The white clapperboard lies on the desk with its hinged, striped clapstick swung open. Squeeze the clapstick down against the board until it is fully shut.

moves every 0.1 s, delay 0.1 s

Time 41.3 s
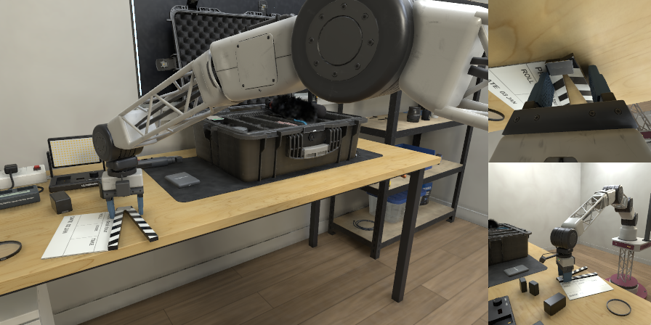C517 R423598450500600500596500527059e535496353

hold
R500500500500500500494
R500500500
R500500500500500500494
hold
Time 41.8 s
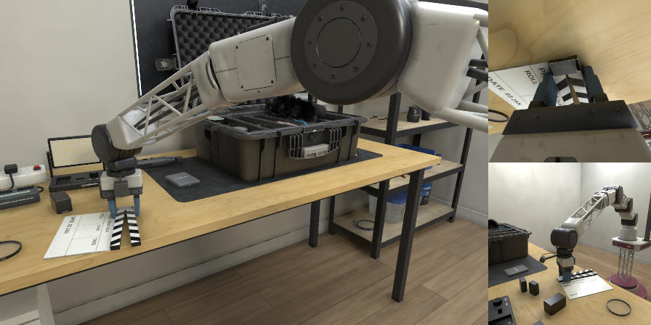C517 R423598449500600500597500526042e535496353

R500500500500500500494
hold
hold
hold
R500500500500500500514
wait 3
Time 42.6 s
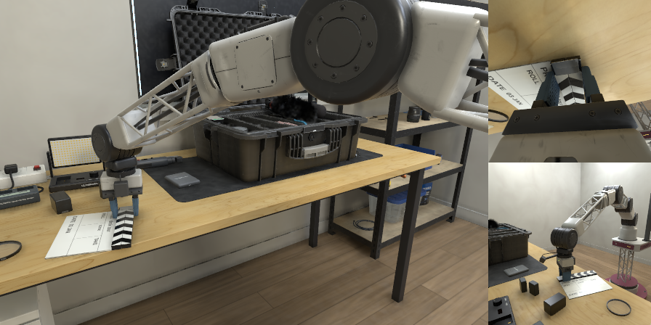C517 R423598449500600500597500526040e535496353

hold
hold
R500497500500500500540
R501491500
R501482500
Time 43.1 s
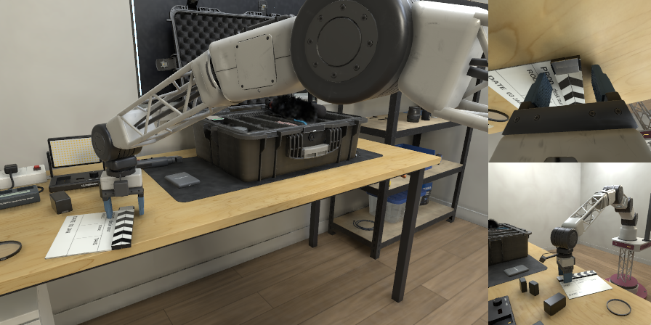C517 R423595449500600500597500526090e535495353

R502473499
R504466496
R507460494
R511459490
R516460487
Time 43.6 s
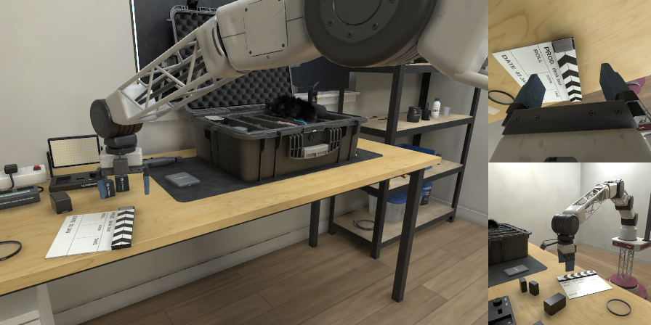C517 R426579447500600500597500526094e539482350

R518464484
R518473485
R514482487
R510490492
R505495496
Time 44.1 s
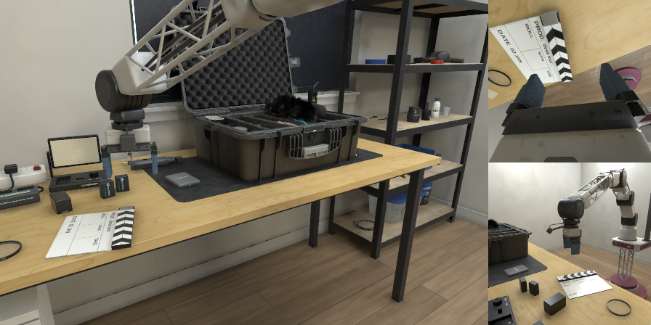C517 R434566440500600500597500526094e546466343

hold
R500500499
R500500500
hold
hold
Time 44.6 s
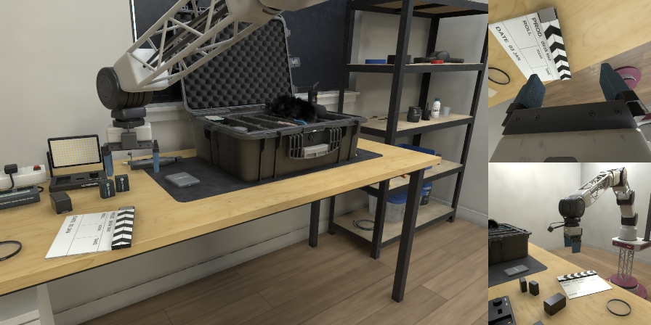C517 R434565440500600500597500526094e547465343

hold
hold
hold
hold
hold
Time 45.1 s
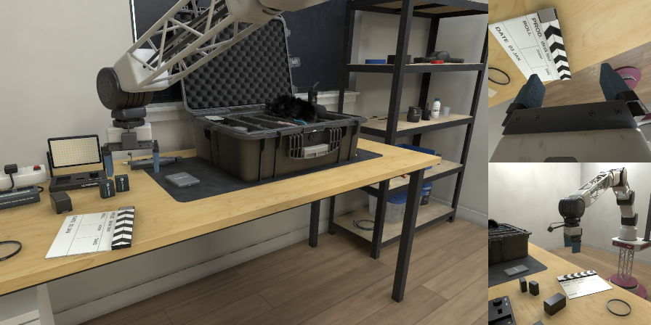C517 R434565440500600500597500526094e547465343

done
